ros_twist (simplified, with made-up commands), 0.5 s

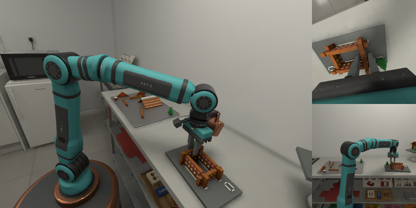R 317 -601 75, 0 0 -100, 43 90 0, 24. Camera -132 -738 473, 73 54 -42, 62 -79 5

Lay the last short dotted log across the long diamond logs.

twist: {linear: {x: 0.022, y: 0.066, z: 0.079}, angular: {x: 0.00, y: -0.01, z: -0.23}}
gripper: {position: 0.024}
